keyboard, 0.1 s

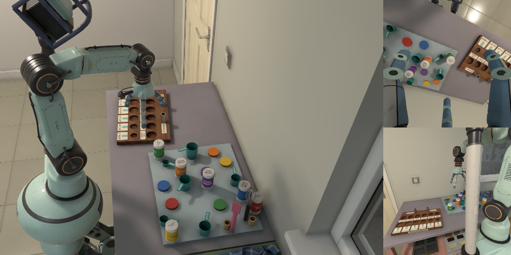R -148 1007 1194, 0 100 1, -5 -1 100, 142, tips 0 -82 147, 71 41 147, -71 41 147. Base. Camera 1344, 3 67 74, 100 -4 0

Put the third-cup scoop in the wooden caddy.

> d12 f1 s21 e2
